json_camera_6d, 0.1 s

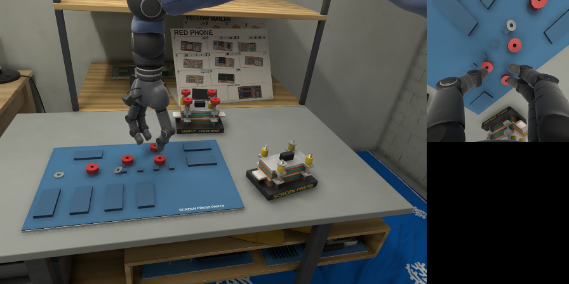R -169 -7 840, -8 85 52, -80 -37 48, 40, tips 0 -32 177, 15 30 178, -15 31 178. Base. Camera 522, 7 -85 -52
{"arm": {"position": [-0.169, -0.007, 0.840], "rotation": [-0.597, 0.378, -0.708, -0.799, -0.365, 0.478], "gripper": 0.040, "thumb": [0.000, -0.032, 0.177], "index": [0.015, 0.030, 0.178], "middle": [-0.015, 0.031, 0.178]}, "base": [0.000, 0.000, 0.000]}

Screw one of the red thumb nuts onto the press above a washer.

{"arm": {"position": [-0.168, -0.007, 0.843], "rotation": [-0.511, 0.422, -0.749, -0.857, -0.326, 0.400], "gripper": 0.040, "thumb": [0.000, -0.032, 0.177], "index": [0.015, 0.031, 0.178], "middle": [-0.015, 0.031, 0.177]}, "base": [0.000, 0.000, 0.000]}
